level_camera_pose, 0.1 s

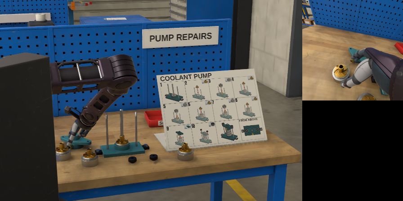R -297 639 1581, -50 86 -2, -4 0 100, 70, tips 12 -2 105, 20 80 106, 5 81 105, -9 34 56, -18 32 50. Base. Camera 712, 0 30 96, 100 0 0
R426660645450586498496500600070t500500500i500500500m500500500r500500500l500500500 B500500500

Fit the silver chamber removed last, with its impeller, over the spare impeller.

R424663645450586498496500600070t500501500l500500499
